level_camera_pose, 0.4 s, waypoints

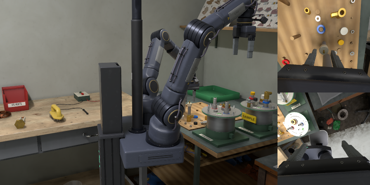R 455 159 1315, 0 100 0, 20 0 -98, 110. L 338 540 1926, 0 100 0, -98 0 -20, 44. Base. Camera 655, 0 25 97, 100 1 0
R614540579500600500520500402110 L585635731500600500402500480044 B500500500

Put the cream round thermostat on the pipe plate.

L585642731
